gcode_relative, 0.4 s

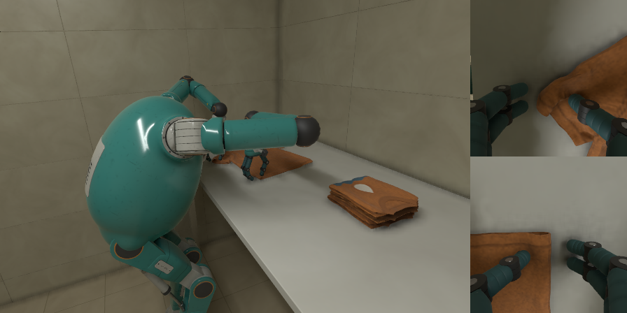R 381 -49 17, 1 -1 -100, -99 -14 -1, 42, tips 0 -30 145, 12 29 146, -12 29 146. L 293 220 24, -20 -3 -98, 97 13 -20, 46, tips 0 32 145, 12 -32 147, -12 -32 147. Base. Camera -102 -993 490, 36 87 -34, 91 -40 -5

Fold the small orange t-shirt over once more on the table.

T1 G91 G1 X2.6 Y0.8 Z-0.1 A0.0 B0.0 C0.0 S32.2
T1 M100 (thumb) 0.0 5.4 -0.2
T1 M100 (index) 0.0 -5.2 0.0
T1 M100 (middle) 0.0 -5.2 -0.1
T2 G91 G1 X1.3 Y0.7 Z0.1 A0.0 B0.0 C0.0 S35.8
T2 M100 (thumb) 0.0 -6.2 -0.5
T2 M100 (index) 0.0 4.8 -0.1
T2 M100 (middle) 0.0 4.8 -0.1
